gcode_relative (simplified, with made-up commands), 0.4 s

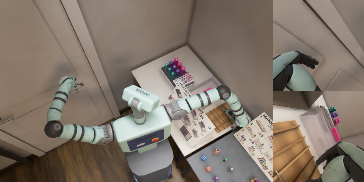R -13 -670 78, 16 -27 -95, 95 30 8, 23, tips 12 15 104, 13 64 106, 5 37 62. L 440 330 414, 0 0 -100, -100 0 0, 81, tips 13 10 103, 18 -89 104, 3 -90 105. Base. Camera -431 72 1617, 49 -9 -87, -32 -95 -8

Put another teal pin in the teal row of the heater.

T1 G91 G1 X-28.9 Y-15.5 Z-23.8 A1.9 B2.6 C-6.4 S23.0
T2 G91 G1 X-0.5 Y-0.4 Z0.3
